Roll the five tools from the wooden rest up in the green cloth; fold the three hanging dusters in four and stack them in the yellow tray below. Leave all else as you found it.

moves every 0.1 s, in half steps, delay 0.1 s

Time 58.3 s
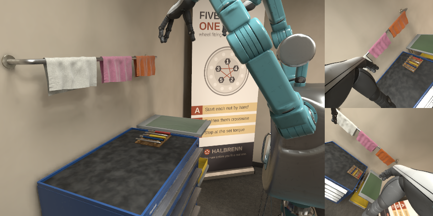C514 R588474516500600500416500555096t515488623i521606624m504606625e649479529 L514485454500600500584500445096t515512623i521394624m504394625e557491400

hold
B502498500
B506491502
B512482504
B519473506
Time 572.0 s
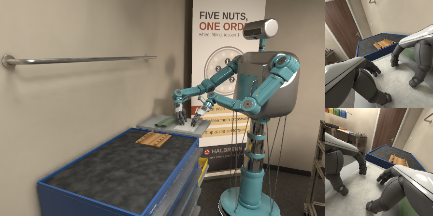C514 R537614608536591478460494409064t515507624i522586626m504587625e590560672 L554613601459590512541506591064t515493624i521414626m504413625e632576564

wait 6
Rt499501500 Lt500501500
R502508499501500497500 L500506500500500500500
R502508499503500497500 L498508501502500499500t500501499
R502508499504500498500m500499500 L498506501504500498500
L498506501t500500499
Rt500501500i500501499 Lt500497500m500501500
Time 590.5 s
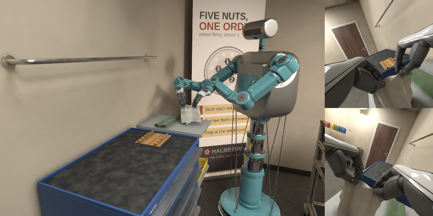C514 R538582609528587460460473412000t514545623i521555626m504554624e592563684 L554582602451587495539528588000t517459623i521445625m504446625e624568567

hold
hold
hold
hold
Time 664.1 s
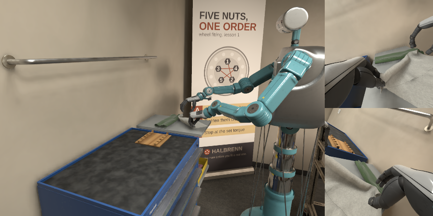C514 R546600630463592488407463495044t515517625i521576625m504576625e657558644 L549608580486586548597521490000t516456625i522449626m503457624e609566487

Re506486532
Re493468534
Re490464531
Re488464527
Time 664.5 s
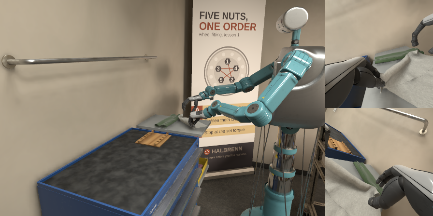C514 R547599630462592488408461496044t515517625i521576625m504576625e657554651 L549609580486587548597521490000t516456625i522449626m503457624e609566487

Re487464525
Re488462521
Re486462517
Re486464513
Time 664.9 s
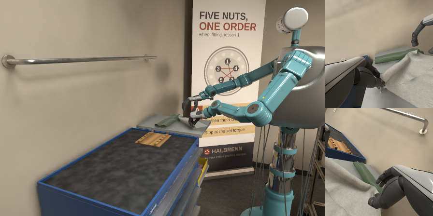C514 R547599630462592488408461496044t515517625i521576625m504576625e655546655 L549608580486587548597521490000t516456625i522449626m503457624e609566487

Re487466510
Re485466507
Re487468506
Re486470504
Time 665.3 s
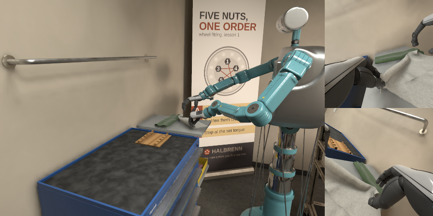C514 R547599630462592488408461496044t515517625i521576625m504576625e652539657 L549609580486586548597521490000t516456625i522449626m503457624e609566487

Re487472501
R508500494500504500500t500497500i500504500m500504500
R530496484502512505500t500491500i500509500m500509500e527522521
R548494476505520511500t500487500i500512500m500512500e549550526
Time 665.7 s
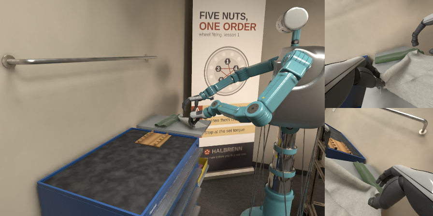C514 R549599628461591490408460499051t515514625i521580625m504580625e653538659 L549609580486586548597521490000t516456625i522449626m503457624e609566487

R558490469505524515500t500490500e554564517
R560496464506526517500i500505500e552568503
R561500459506526519500m500502500e543564489
R560506458506526519500e534560478
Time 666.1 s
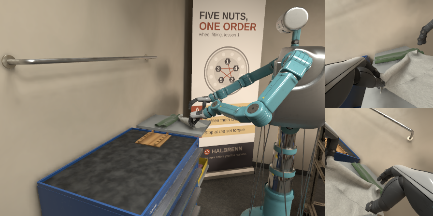C514 R562597622449586502415449514069t515505625i521589625m504589625e664551661 L549609580486586548597521490000t516456625i522449626m503457624e609566487

R555510456508524518500e524556465
R545516453507524516500e514554454
R536522453507522516500e506550445
R529530452508520514500
